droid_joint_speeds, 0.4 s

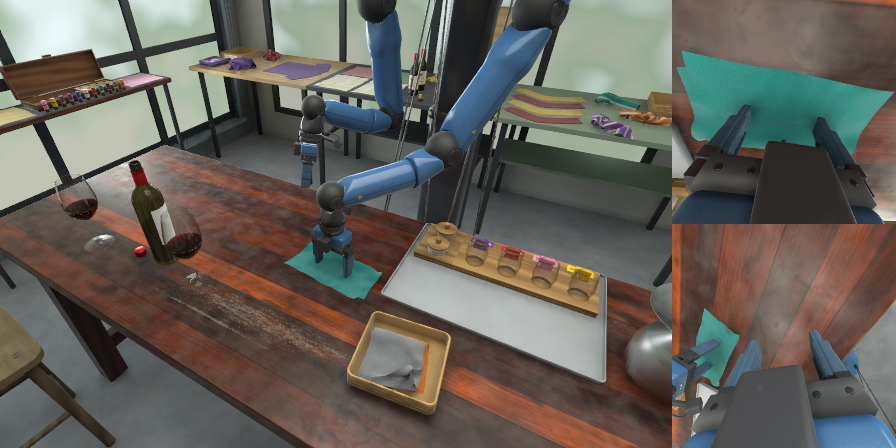R joints 20 -19 133 5 -99 32, 346 -290 133, 26 0 -97, -74 -65 -20, 70. L joints -32 27 58 0 -85 32, 515 -54 16, 0 0 -100, 0 -100 0, 90. Torso joints 747. Base. Camera 1130 426 724, -64 -49 -59, -60 80 -1

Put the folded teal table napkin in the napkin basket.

[0.00, 0.00, 0.00, 0.00, 0.00, 0.00, 0.26, 0.00, 0.01, -0.06, 0.00, 0.05, 0.00, 0.04, 0.000, 0.000, 0.000, 0.000]
